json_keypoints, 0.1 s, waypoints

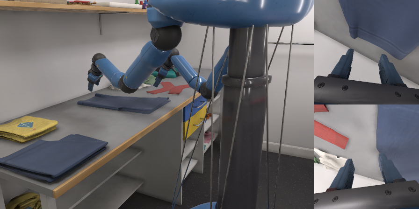R 665 -86 909, 55 18 -82, -70 63 -34, 56. L 810 278 905, 63 1 -78, -47 80 -37, 56. Base. Camera -790 774 1273, 82 -49 -29, -51 -86 -2
{"right": {"points": [598.9, -107.8, 1006.8, 691.8, -110.2, 921.8, 638.3, -62.6, 896.1]}, "left": {"points": [734.1, 276.7, 998.0, 791.8, 307.8, 890.6, 827.4, 247.5, 918.8]}, "base": [0.0, 0.0, 0.000]}

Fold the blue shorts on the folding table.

{"right": {"points": [599.2, -108.2, 1005.4, 692.0, -110.5, 920.4, 638.5, -62.9, 894.8]}, "left": {"points": [735.1, 276.3, 997.3, 792.6, 307.5, 889.9, 828.3, 247.1, 918.0]}, "base": [10.7, -80.9, 0.178]}
